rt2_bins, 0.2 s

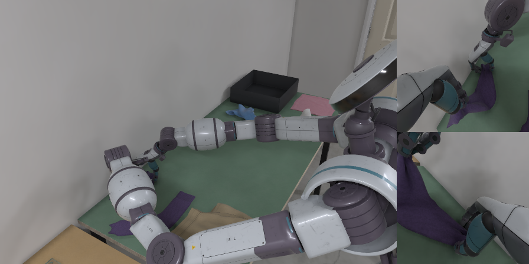R 962 -69 841, 1 0 -100, 94 35 1, 43, tips 21 21 154, 30 85 155, 6 83 155. L 907 123 955, 0 0 -100, -82 58 0, 0, tips 18 -50 152, 30 -57 153, 3 -62 155. Base. Camera 20 905 1905, 47 -71 -52, -84 -54 -2

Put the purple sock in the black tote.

0 128 128 128 128 128 128 187 128 130 128 128 126 128 128 125 128 128 128 128 128 128 128 255 128 128 128 128 128 128 128 128 128 128 128 128
